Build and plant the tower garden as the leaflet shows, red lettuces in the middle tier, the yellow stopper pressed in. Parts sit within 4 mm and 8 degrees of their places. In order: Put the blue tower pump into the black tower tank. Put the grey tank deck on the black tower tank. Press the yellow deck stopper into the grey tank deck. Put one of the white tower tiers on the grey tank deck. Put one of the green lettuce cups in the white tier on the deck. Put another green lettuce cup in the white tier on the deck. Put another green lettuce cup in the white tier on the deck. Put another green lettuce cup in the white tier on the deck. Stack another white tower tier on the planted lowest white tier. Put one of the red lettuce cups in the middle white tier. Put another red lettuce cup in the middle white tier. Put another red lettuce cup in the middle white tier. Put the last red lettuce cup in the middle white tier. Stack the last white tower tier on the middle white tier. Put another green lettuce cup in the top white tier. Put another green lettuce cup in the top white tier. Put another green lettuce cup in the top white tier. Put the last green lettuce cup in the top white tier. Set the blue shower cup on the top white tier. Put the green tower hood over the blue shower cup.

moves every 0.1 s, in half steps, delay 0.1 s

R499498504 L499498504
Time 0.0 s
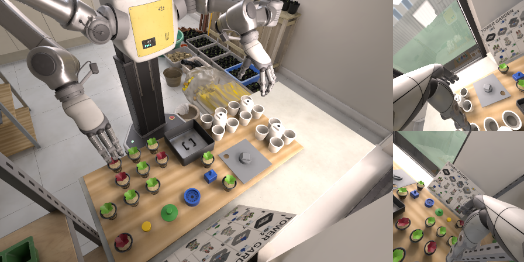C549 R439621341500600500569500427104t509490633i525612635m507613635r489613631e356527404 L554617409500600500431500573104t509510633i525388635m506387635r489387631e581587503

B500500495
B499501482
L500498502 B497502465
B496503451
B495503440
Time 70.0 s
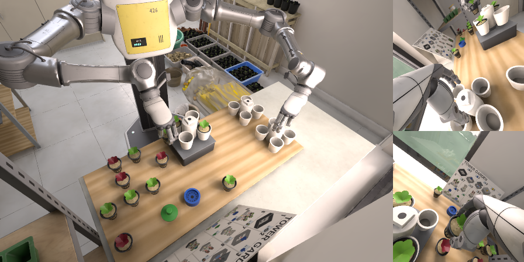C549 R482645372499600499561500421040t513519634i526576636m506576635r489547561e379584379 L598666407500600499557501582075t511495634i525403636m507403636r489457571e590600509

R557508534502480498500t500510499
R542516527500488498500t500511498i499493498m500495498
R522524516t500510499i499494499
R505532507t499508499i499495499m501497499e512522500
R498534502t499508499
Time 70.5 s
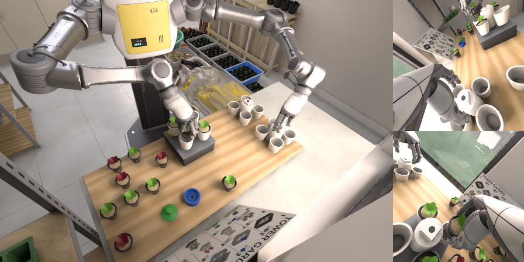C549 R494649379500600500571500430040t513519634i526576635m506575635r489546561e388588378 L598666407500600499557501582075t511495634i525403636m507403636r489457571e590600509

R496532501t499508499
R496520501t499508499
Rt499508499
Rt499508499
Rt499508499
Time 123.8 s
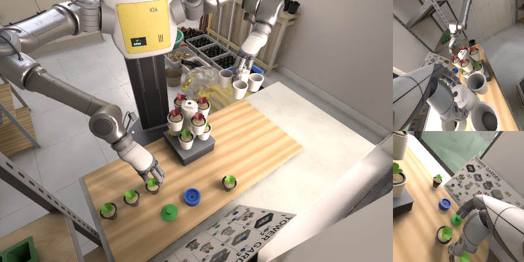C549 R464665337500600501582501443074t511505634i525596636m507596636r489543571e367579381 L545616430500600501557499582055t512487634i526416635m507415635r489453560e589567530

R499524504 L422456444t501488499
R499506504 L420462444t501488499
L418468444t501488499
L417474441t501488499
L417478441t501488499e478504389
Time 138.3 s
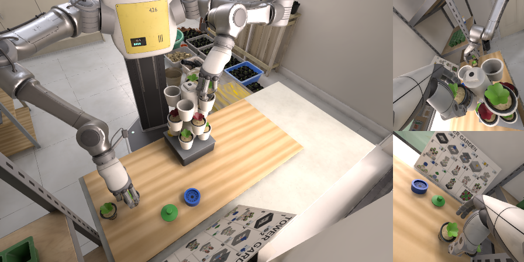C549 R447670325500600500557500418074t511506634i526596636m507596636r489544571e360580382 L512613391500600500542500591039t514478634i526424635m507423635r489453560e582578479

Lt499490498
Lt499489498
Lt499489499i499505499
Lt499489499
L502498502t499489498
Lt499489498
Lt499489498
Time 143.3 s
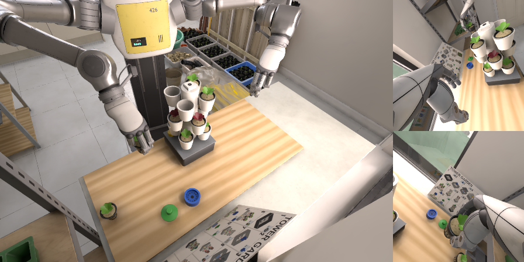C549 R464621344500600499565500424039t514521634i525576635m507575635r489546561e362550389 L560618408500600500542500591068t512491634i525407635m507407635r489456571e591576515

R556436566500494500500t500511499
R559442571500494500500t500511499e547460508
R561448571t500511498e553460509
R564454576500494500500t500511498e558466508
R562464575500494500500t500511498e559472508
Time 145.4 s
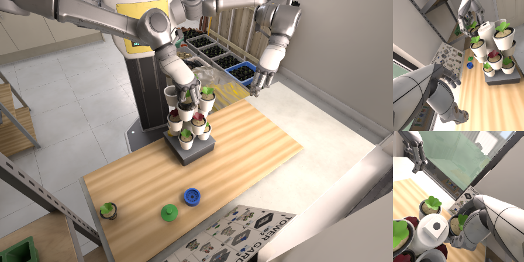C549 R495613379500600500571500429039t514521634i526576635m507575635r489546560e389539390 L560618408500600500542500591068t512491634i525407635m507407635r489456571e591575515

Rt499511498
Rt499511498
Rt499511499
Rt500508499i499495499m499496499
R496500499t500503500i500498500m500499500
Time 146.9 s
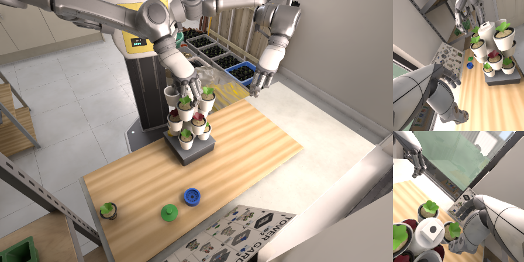C549 R494605378500600500571500429069t511507634i526593636m507592636r489545567e387535392 L560618407500600500542500591068t512491634i525407635m507407635r489456571e591576515

R473498477500506500500t500498500r500499504
R454522458500512500500t500501500
R441540443500520500500
R432548436500528500500e466530486
R430552435500532500500e469530489
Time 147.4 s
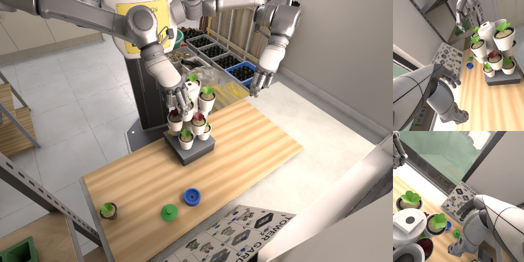C549 R484610368500600500562500421074t511506634i525596636m507596636r489544571e381538391 L560618407500600500542500591068t512491634i525407635m507407635r489456571e591576515

R432554436500532500500e472534487
R432556436498534502500e476538486
R430558433498534502500e478538486
R432558434500534500500e480538486
R432558436500534500500e484538487
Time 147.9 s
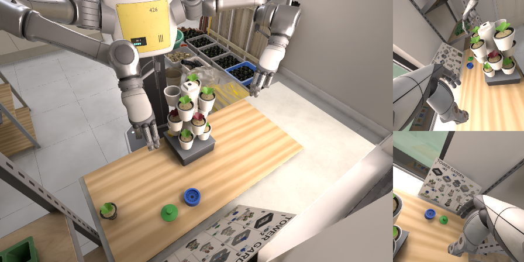C549 R464628348500600500531500405074t511506634i525596636m507596636r489544571e371549387 L560618407500600500542500591068t512491634i525407635m507407635r489456571e591576515

R431560438498534500500e488540488
R433560438498534500500e490542488
R434560436498534500500e494542487
R434562436500534500500e496544487
R435564438500532500500e502546486
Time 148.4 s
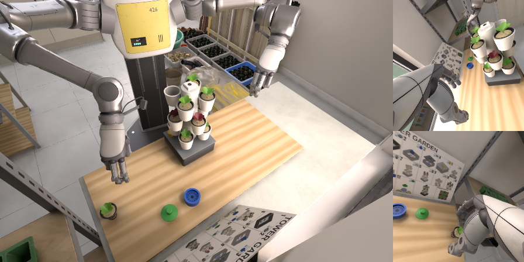C549 R446645330500600500499500400074t511506634i525596636m507596636r489544571e367559384 L560618407500600500542500591068t512491634i525407635m507407635r489456571e591576515

R437568441498532502500e508544487
R439568443498530502500
R446570448498524500500
R455568456498516500500
R472558473498508500500
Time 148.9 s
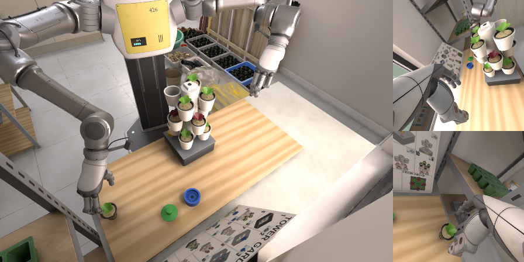C549 R432662316500600500476500403074t511506634i525596636m507596636r489544571e368569382 L560618407500600500542500591068t512491634i525407635m507407635r489456571e591576515

R489542492
R498522502
hold
hold
hold
hold
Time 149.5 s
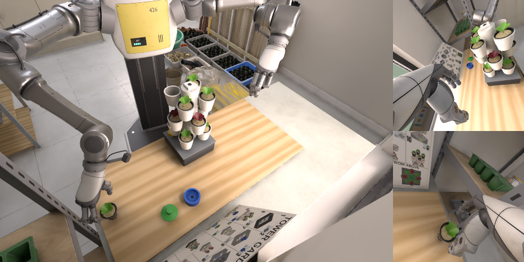C549 R429670313500600500474500403074t511506634i525596636m507596636r489544571e368577381 L560618407500600500542500591068t512491634i525407635m507407635r489456571e591576515

hold
hold
R500496502
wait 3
R500516502t501503500i500498500m500496500e513512496
R500534502t501505500i500497500m500495500e517520495
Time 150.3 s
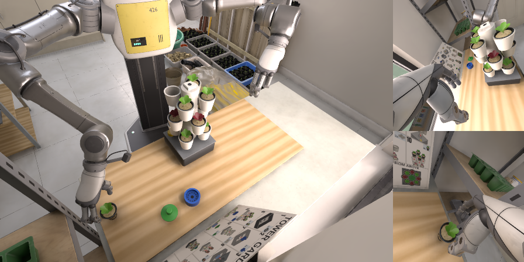C549 R429670313500600500474500403074t511506634i525596636m507596636r489544571e368577381 L560618407500600500542500591068t512491634i525407635m507407635r489456571e591576515

R498548502i500497500m500495500
R500552502t501505500i500496500m500495500
R498544502t501504500m500495500
R497532504t501504500i500496500m500495500
R498514502t501504500i500496500m500494500
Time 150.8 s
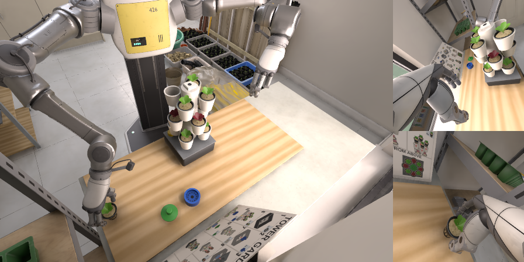C549 R429684313500600500474500403059t512513634i525591636m507587636r489544571e371585380 L560618407500600500542500591068t512491634i525407635m507407635r489456571e591575515

R500502502t501504500i500496500m500494500
R500498502t501504500i500496499m500494499
Rt501504500i500495499m500494499
Rt501504500i500495500m500495500
Rt501504500i500496500m500496500
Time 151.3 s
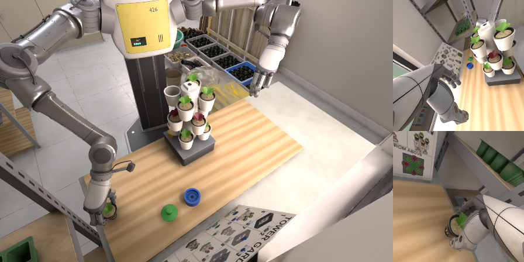C549 R429684313500600500474500403046t513519634i525583635m507578635r489544571e371586380 L560618407500600500542500591068t512491634i525407635m507407635r489456571e591575515

Ri500496500m500499500
Rt500498500i500496500m500501500
Ri500496500
Ri500496500
Ri500499500
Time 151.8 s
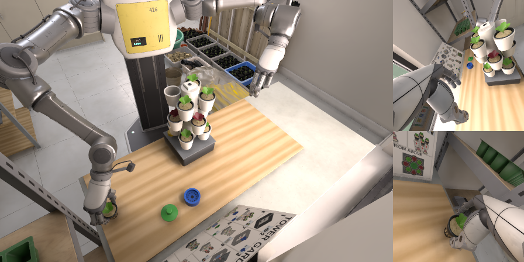C549 R429684313500600500474500403044t513518634i525578635m507578635r489544571e371586380 L560618407500600500542500591068t512491634i525407635m507407635r489456571e591575515

R498496502t500506500m500497499
R498484502t501511499i500498500m500495499r500500497
R500468502t501513498i500495499m500494498e502480500
R503444509t500510499i499494499r500500497e500460502
R506422515t500510499i499492499m499494499r500500497
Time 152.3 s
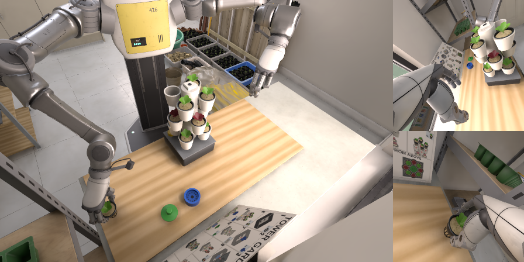C549 R429680313500600500474500403039t514522634i526579635m507576635r489544568e371583380 L560618407500600500542500591068t512491634i525407635m507407635r489456571e591576515

R514406525t500510499r500500497
R520404536t500510498r500500497
R526404547t500511498r500501497e500438510
R531410554502500500500t500511498r500501497e510438510
R536414561t500511498r500501497
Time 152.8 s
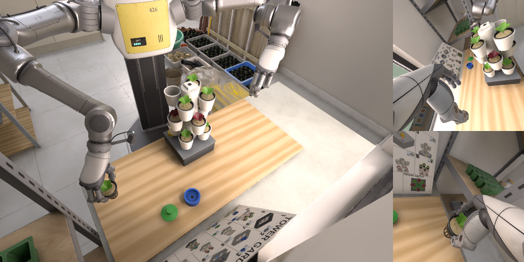C549 R435655322500600499474499403039t514521634i525578636m506575635r489545564e367568382 L560618407500600500542500591068t512491634i525407635m507407635r489456571e591576515

R540418566t500511498r500501497
R541422568t500511498
R543426572t500511498r500501499
R544430574t499511498e531452511
R546432575t499511498e536450512
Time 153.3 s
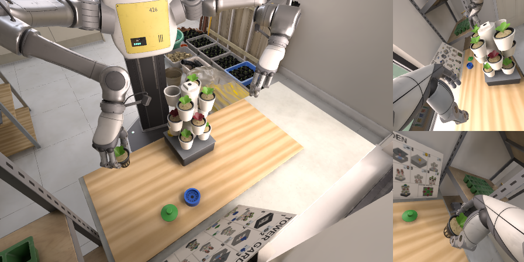C549 R446634340501600499474499403039t514521634i525578636m506575635r489546560e369554386 L560618407500600500542500591068t512491634i525407635m507407635r489456571e591576515

R546434577t499511498
R545436579t499511498
R547440581t499511498
R549442581t499511498
R551444584t499511498e556456520
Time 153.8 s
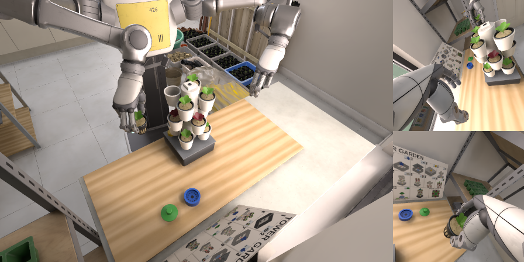C549 R460616363500600499474499403039t514521634i525578636m506575635r489546560e380539390 L560618407500600500542500591068t512491634i525407635m507407635r489456571e591576515

R551446584t499511498m501496498e559454524
R550448586t499511498e559458524
R550450586t499511499e560462526
R549454583t498510498m500496499e562464529
R547460581t498510498
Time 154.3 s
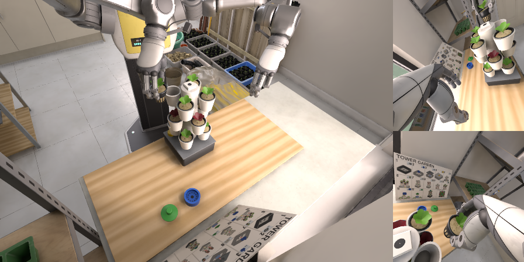C549 R475602385500600499474499403039t514521634i526578636m507575635r489546560e396527398 L560618407500600500542500591068t512491634i525407635m507407635r489456571e591576515

R541468568t498511498
R530482552t498511498
R513510529t498511499
R502536511t498511499
R498550502t498511499
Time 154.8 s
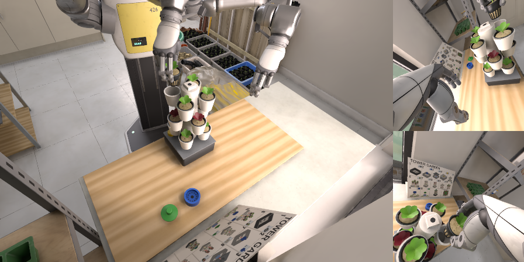C549 R482602397500600500474500403039t514521634i526578636m507575635r489546560e406525401 L560618408500600500542500591068t512491634i525407635m507407635r489456571e591576515

R496552501t498511498
R498546502t498511498
R498534502t498511498
R498518502t498511498
Rt498511498
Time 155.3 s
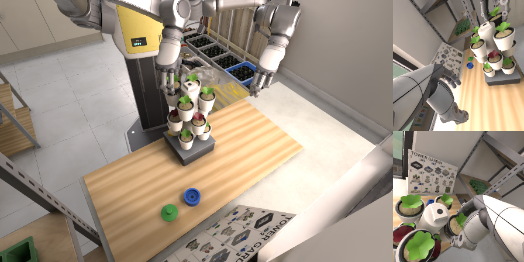C549 R482613397500600500474500403039t514521634i526578636m507576635r489546560e409530398 L560618407500600500542500591068t512491634i525407635m507407635r489456571e591576515

Rt498510498
Rt498510498i499493498
Rt498508499i499495499m500497499
R496500501t499503500i500498500m500499500
Rt500500501i500501500m500501500
R498500502t500499500i500501500
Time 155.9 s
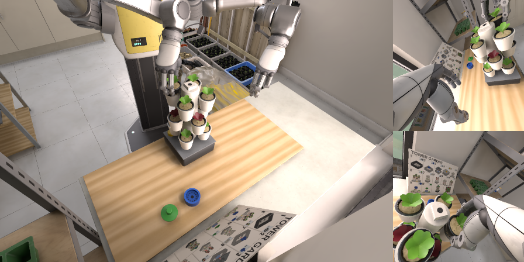C549 R482613397500600500474500403040t514520634i526578636m507576635r489546560e409530398 L560618407500600500542500591068t512491634i525407635m507407635r489456571e591576515

Ri500501500m500501500
Rt500499499i500501500m500501500
R496494501t500497500i500503500m500503500
R496484501t499494500i500507500m500509500r500499503
R498472502t499492500i500510500m500512500r500498506e496484510
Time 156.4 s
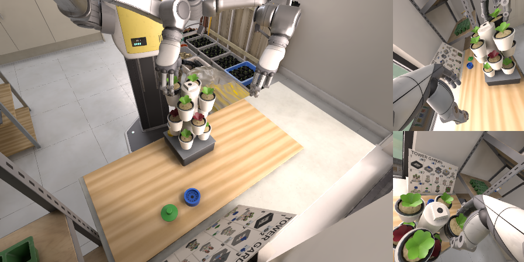C549 R482612397500600500474500403049t513517634i526583636m507581635r489546561e408530398 L560618407500600500542500591068t512491634i525407635m507407635r489456571e591576515

R498460498t498490500i500511500m500513500r500497507
R500456488500498500500t498490500i500510500m500511500r500498507
R509460461500494500500t499494500
R517466434500488500500t500498500r500500503
R523474413500480500500
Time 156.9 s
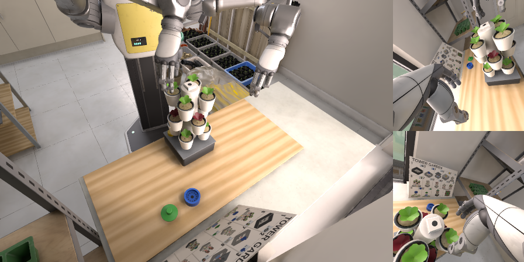C549 R484603391500600500477500403074t511505634i526595636m507596635r489543570e405527400 L560618408500600500542500591068t512491634i525407635m507407635r489456571e591576515

R525484401500470500500e482530477
R526496397498466498500e482536473
R525506399498464498500e487544469
R525516399498464498500e493548470
R527528401498466498500
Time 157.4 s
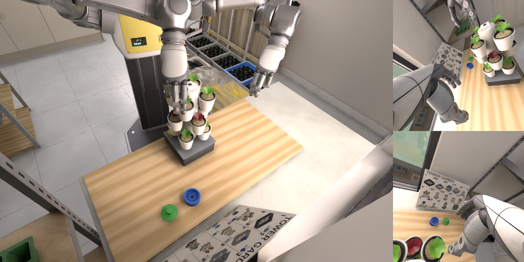C549 R492601364499600501506501400074t511506634i526596636m507596635r489543571e401534393 L560618407500600500542500591068t512491634i525407635m507407635r489456571e591576515

R526542407496466497500
R523556415496464497500
R519570424498464498500
R515580434499464496500e508568475
R513590447499464496500
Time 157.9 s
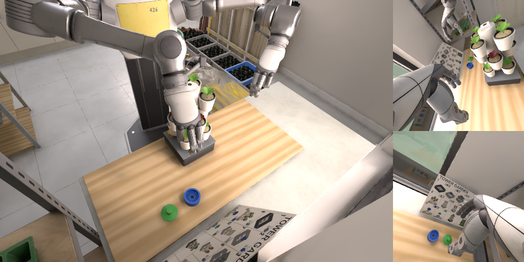C549 R499616340499600501538501408074t511506634i526596636m507596635r489543571e402550386 L560618407500600500542500591068t512491634i525407635m507407635r489456571e591576515

R509598459498466498500
R507604471498466498500
R505606481498466498500e507576485
R502608490498472498500e508572489
R498610498498480498500e510576491
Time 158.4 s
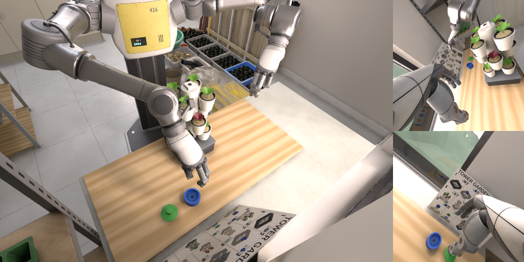C549 R501646330499600500567501426074t511506634i526596636m507596635r489543571e403572380 L560618407500600500542500591068t512491634i525407635m507407635r489456571e591575515

R497612504500488498500e509578495
R497608504e514578498
R497604504e518576503 Le499498494
R497594504e517574505
R497570504e517560505
